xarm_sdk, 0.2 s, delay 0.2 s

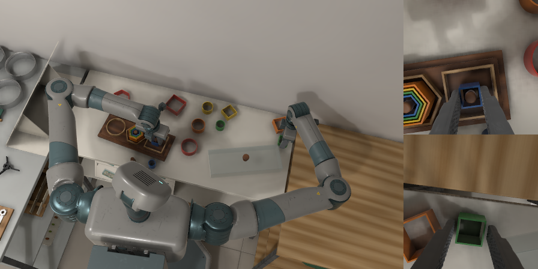R 566 -507 30, 0 0 -100, -99 12 0, 52. L 470 51 51, 9 -2 -100, -23 -97 0, 31. Base. Camera -227 -184 1633, 43 2 -90, 14 -99 4
right.set_servo_cartesian([566.1, -506.6, 29.8, 179.9, 0.1, -97.1])
right.set_gripper_position(348)
left.set_servo_cartesian([470.2, 50.7, 51.3, -179.8, -5.1, -13.4])
left.set_gripper_position(208)
base.move(0.0, 0.0, 0.0)

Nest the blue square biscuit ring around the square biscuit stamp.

right.set_servo_cartesian([565.8, -506.5, 29.0, 180.0, 0.1, -97.1])
right.set_gripper_position(255)
left.set_servo_cartesian([469.8, 51.0, 50.1, -179.8, -5.3, -13.4])
left.set_gripper_position(274)
